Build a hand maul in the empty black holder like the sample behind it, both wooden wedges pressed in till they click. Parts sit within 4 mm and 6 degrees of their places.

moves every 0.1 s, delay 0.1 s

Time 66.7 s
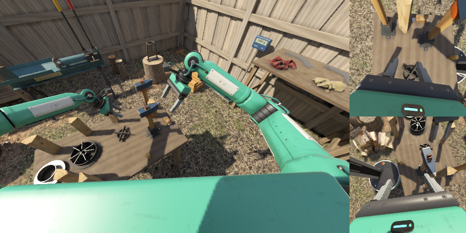C553 R492603347450583476456499590090e596595322 L412650369546587519539500408052e349568280

hold
hold
R502499499
hold
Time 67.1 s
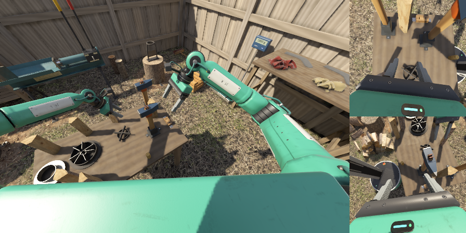C553 R493603347449583475456500590090e597595322 L412650369546587519539500408052e350568280

hold
hold
hold
hold
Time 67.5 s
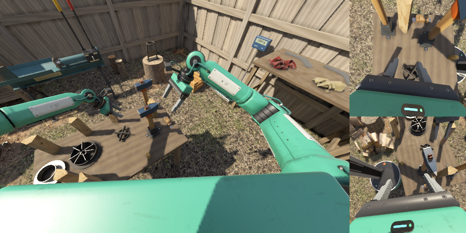C553 R493603347450583475456500590090e597595322 L412650369546587519539500408052e349568280

hold
hold
hold
hold
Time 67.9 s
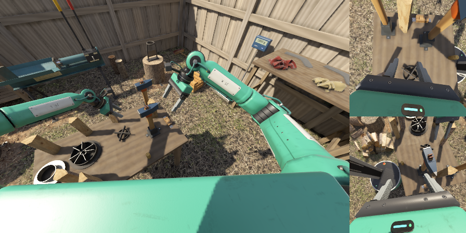C553 R493603347450583475456500590090e597595322 L412650369546587519539500408052e349568280

done
